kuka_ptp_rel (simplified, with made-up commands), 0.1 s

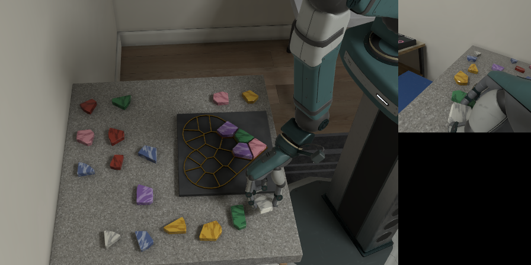R joints -15 52 140 -55 42, 443 135 49, 12 45 -89, 95 -30 -2, 21, tips 15 21 124, 15 69 125, 7 44 64. Torso joints 787. Base. Camera 830 651 1063, -25 -59 -77, -92 39 0

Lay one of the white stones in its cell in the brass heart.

PTP_REL {A1 3.88, A2 -1.33, A3 0.54, A4 2.91, A5 0.54}
GRIP(5.4)
